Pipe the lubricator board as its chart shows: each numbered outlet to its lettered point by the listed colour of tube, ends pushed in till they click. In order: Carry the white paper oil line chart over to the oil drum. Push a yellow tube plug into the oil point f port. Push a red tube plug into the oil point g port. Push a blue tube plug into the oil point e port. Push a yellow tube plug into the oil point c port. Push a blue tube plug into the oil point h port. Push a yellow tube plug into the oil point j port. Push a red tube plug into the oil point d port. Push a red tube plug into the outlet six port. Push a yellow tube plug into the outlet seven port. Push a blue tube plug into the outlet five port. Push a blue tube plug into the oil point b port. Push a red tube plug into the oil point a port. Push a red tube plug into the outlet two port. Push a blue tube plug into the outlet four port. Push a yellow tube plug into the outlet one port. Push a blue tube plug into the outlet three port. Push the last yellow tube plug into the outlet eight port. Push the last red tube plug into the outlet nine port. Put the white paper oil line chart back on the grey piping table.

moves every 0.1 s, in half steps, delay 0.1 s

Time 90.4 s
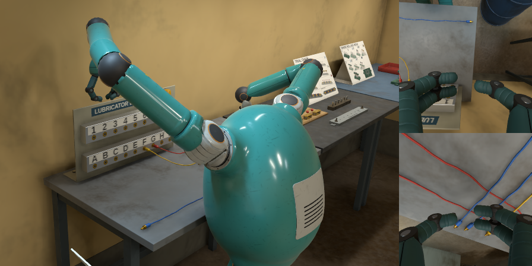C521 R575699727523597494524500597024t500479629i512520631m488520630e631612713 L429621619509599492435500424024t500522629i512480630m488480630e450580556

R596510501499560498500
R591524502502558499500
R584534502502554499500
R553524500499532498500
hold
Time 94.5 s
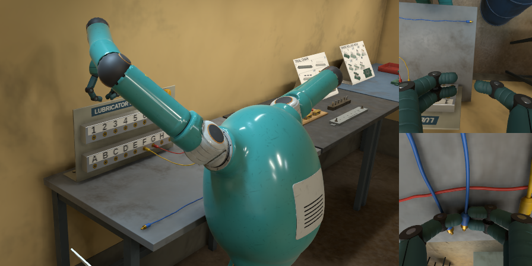C521 R598717725508597476578509562006t500488629i512512626m488510630e641614706 L429621618509599492435500424024t500522629i512480630m488480630e450580556

hold
Ri500488496
Rm500484490
hold
hold
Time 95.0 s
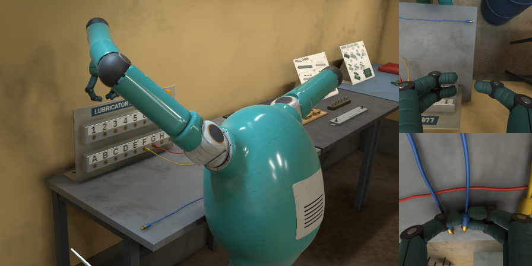C521 R598717725508597476578509562006t500488629i512511627m488510630e641614706 L429621618509599492435500424024t500522629i512480630m488480630e450580556

R495484494498494501500
R487458492498486501500
R468428491500470500500t500517488m500484491
R450412487500456500500t500514491i500491496m500486493
R441410484502446499500t500516489i500490494m500484491
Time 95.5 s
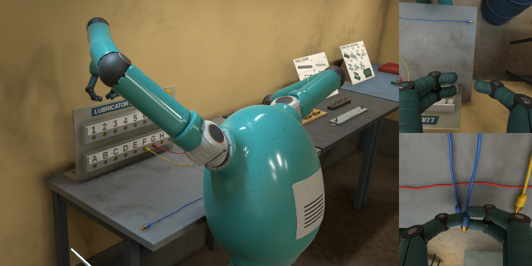C521 R593706723511597478567509574005t500489629i512511629m488510631e643613704 L430621619509599492435500424024t500522629i512480630m488480630e450580556

R437414482502442499500t500518487i500488493m500482490
R434418482500440500500t500519486i500487492m500482489
R434424482500440500500
R434430482502440499500m500481489
R430432480500440500500t500518487i500488493m500482490
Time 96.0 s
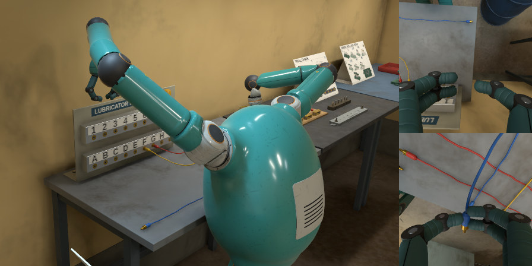C521 R575683719521597489519508598005t500489629i512510629m488510631e636612709 L429621619509599492435500424024t500522629i512480630m488480630e450580556

R427440480500440500500t500515490i500490495m500485492e432478533
R426446481500442500500t500514490i500491495
R419452478503440500500
R416460475500440500500t500514490
R412468473500442500500
